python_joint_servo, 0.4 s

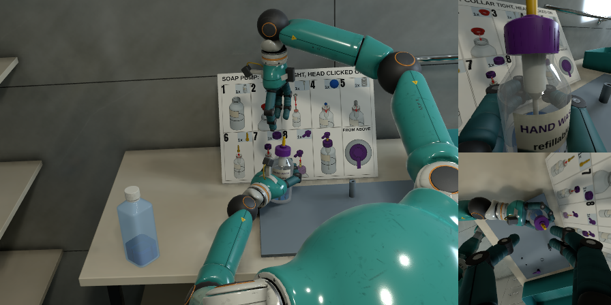R joints 137 65 -82 69 -72 106 -86, 591 -245 1044, 0 0 -100, 54 -84 0, 49, tips 0 -33 145, 12 33 147, -12 32 147. L joints 82 3 -36 62 -94 19 -149, 613 -297 883, 37 -93 -1, -92 -36 -12, 0, tips 0 7 142, 12 -3 142, -12 -1 140. Torso joints 355. Base. Camera -578 674 1768, 73 -48 -48, -58 -81 -7
right.servo_j([2.385, 1.136, -1.438, 1.213, -1.255, 1.849, -1.506])
right.gripper.move(0.049)
right.move_thumb(0.000, -0.033, 0.145)
right.move_index(0.012, 0.033, 0.147)
right.move_middle(-0.012, 0.032, 0.147)
left.servo_j([1.435, 0.045, -0.629, 1.075, -1.636, 0.329, -2.604])
left.gripper.move(0.000)
left.move_thumb(0.000, 0.007, 0.142)
left.move_index(0.012, -0.003, 0.142)
left.move_middle(-0.012, -0.001, 0.140)
torso.move(0.355)
base.move(0.000, 0.000, 0.000)

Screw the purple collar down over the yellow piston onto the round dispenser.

right.servo_j([2.385, 1.136, -1.438, 1.212, -1.255, 1.849, -1.507])
right.move_thumb(0.000, -0.034, 0.145)
left.servo_j([1.434, 0.044, -0.627, 1.073, -1.629, 0.329, -2.614])
left.move_thumb(0.000, -0.005, 0.137)
left.move_index(0.012, 0.007, 0.139)
left.move_middle(-0.012, 0.004, 0.138)
